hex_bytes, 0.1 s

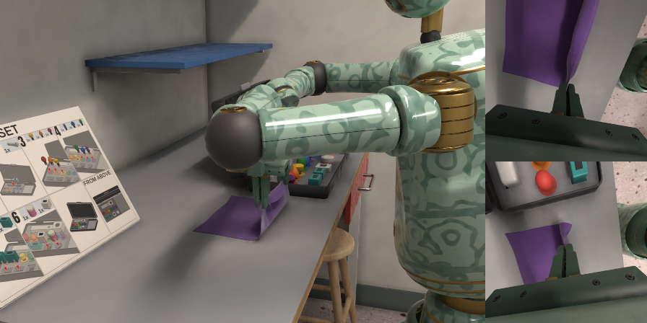R 95 388 1217, 8 97 22, 95 0 -32, 3. L 37 388 1057, 3 99 11, 95 1 -32, 3. Base. Camera 469, 0 27 96, 100 1 0

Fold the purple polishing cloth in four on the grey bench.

80678A7FA800800800F3780578B7F2800800800F1E800800800
